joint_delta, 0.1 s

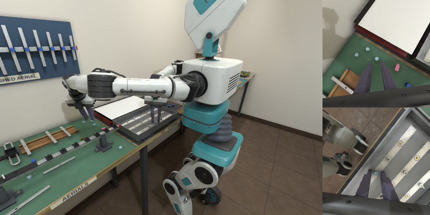R joints 89 -13 -95 92 -92 86 -14, 289 144 836, 0 0 -100, 87 49 0, 26. L joints 107 64 -118 74 -63 64 -48, 558 416 871, 24 -29 -93, -77 -64 -1, 26. Torso joints 301. Base. Camera -232 754 1306, 56 -71 -42, -78 -63 3

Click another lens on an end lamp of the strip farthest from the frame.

R503500503501503503500500 B500500500
